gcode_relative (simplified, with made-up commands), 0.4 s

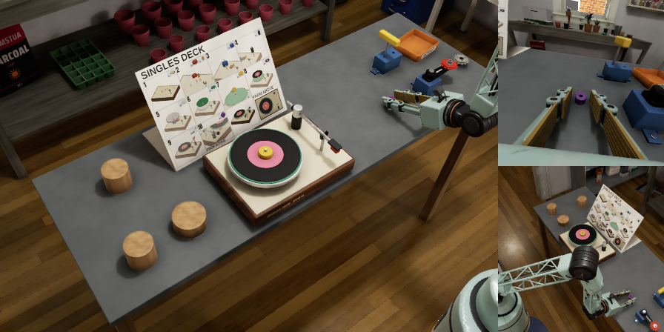R 761 -383 26, 90 0 -43, 0 -100 0, 47. Camera 0 806 1207, 52 -38 -76, -58 -81 1

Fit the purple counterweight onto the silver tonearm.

G91 G1 X0.0 Y0.1 Z0.0 A0.2 B-0.3 C0.0 S14.5
